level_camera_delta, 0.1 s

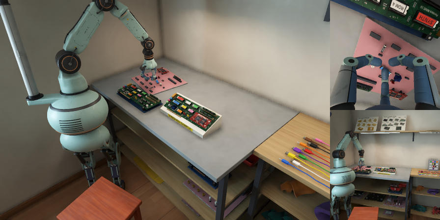R -140 735 1485, 0 100 0, -49 0 87, 18, tips 0 -16 132, 15 9 132, -15 9 131. Base. Camera 805, -3 55 83, 100 6 0

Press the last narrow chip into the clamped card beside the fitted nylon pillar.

R499500496500544500498t500501499i498499499m502499499 B500500500
